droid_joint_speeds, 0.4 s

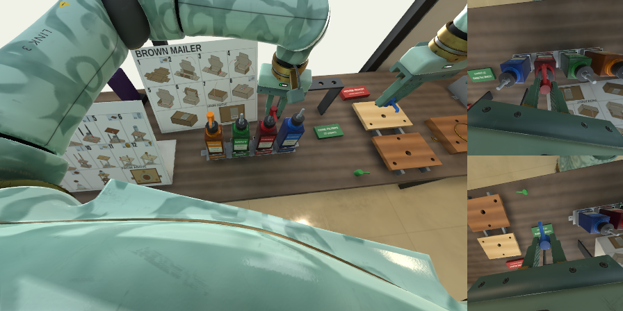R joints 105 53 -93 97 133 -114 58, 496 -298 272, 0 0 -100, -39 92 0, 21. L joints 100 7 -95 88 126 -104 115, 448 -28 220, 1 0 -100, -2 100 0, 21. Torso joints 351. Base. Camera 122 14 565, 42 10 -90, 22 -97 0

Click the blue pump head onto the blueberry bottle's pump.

[0.00, -0.01, 0.00, -0.02, 0.00, 0.00, -0.01, 0.90, -0.07, -0.01, -0.02, -0.03, -0.08, 0.04, -0.03, 0.90, -0.001, 0.000, 0.000, 0.000]
